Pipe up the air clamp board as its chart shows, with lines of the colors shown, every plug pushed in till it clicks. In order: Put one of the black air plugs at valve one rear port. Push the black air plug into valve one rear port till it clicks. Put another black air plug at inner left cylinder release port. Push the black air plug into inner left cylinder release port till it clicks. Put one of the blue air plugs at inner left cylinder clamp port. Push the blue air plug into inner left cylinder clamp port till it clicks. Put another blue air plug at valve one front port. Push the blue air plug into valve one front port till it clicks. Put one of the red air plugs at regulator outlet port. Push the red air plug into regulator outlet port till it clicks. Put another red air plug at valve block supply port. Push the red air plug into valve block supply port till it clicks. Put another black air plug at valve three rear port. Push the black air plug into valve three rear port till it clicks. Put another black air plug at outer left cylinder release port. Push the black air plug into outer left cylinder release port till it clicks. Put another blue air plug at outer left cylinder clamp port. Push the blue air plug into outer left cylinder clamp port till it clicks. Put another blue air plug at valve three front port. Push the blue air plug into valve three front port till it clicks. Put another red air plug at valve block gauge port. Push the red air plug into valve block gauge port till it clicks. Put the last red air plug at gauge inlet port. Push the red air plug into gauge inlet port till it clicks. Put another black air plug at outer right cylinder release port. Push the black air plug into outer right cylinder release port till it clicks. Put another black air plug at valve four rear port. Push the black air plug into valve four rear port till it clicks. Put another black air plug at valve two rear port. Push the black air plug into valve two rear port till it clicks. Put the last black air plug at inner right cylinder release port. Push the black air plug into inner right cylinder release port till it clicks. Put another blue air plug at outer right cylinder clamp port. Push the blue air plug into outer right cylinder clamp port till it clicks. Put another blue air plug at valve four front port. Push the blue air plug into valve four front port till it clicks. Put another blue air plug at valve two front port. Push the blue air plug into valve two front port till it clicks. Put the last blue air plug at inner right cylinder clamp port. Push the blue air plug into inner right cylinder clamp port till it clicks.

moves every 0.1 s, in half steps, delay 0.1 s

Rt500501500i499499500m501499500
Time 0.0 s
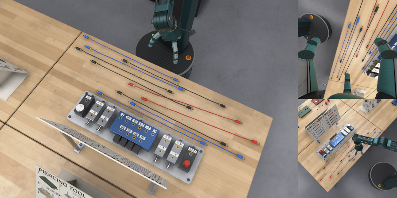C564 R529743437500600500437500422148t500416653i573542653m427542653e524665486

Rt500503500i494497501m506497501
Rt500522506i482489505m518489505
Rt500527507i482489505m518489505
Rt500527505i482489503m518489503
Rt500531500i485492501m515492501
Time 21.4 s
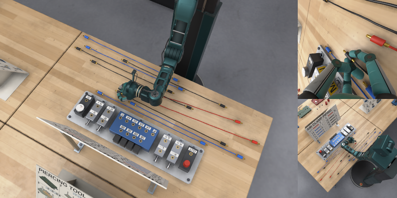C564 R469804410441574531566567465023t500530606i513507653m488507652e539767447

Ri485491491
Rt500500501
Rm515492491
Rt500500501
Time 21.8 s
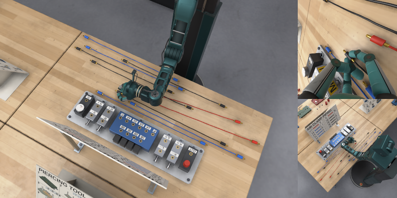C564 R469804409441574531566567465021t500529606i512507653m488507653e539767447

hold
hold
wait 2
R502486499
R505470495
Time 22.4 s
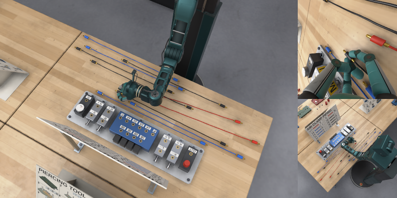C564 R469803409441574531566567465021t500529606i512507653m488507653e539767447

R513452489496500499500
R523440477491502495500
R529430456474502489500
R529426433457502482500
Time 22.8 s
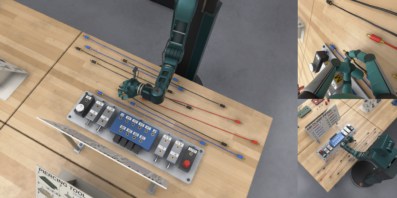C564 R473793406443577527567563461021t500529606i512507653m488507653e539766444

R526434420444504476500
R523446417439504473500
R518456418440504471500
R518462418440504471500
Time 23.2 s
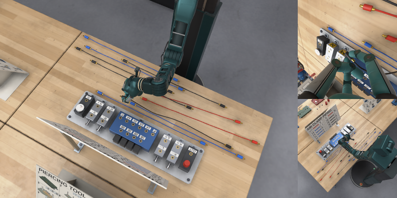C564 R479780388458590493574530440021t500529606i512507653m488507653e535762436

R518468418440506469500
R521472417441508467500
R521478417444510464500
R525484418447514459500
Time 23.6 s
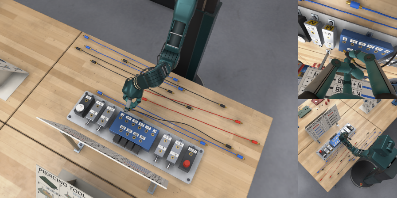C564 R484773369477586455572484433021t500529606i512507653m488507653e530758432

R528492421453518454500
R531500424458520449500
R534510430470524444500
R535522441480526443500
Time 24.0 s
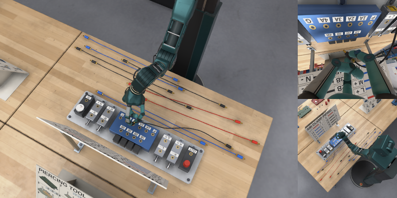C564 R490771351497572430550441437021t500529606i512507652m488507653e526755429

R535544456494526445500
R533562472503522451500
R520560487506514471500
R507544498503506488500
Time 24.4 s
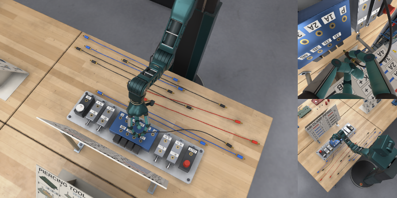C564 R498781342510568427513427433021t500529606i512507652m488507653e524752427

R502524501
hold
hold
hold
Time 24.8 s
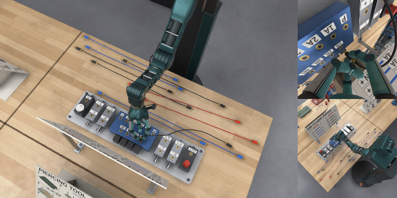C564 R498785342510568428510427433021t500529606i512507652m488507653e524753428

hold
hold
R499504502501496498500
R498510501501496496500
R498512499
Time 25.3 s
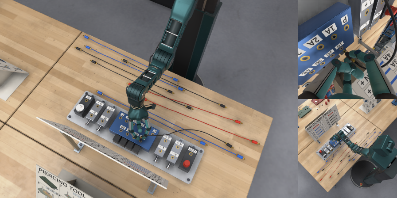C564 R498786342513568428511427432021t500529606i512507652m488507653e523753427

R498512499501498498500
R500512500
R500510500
R502506501
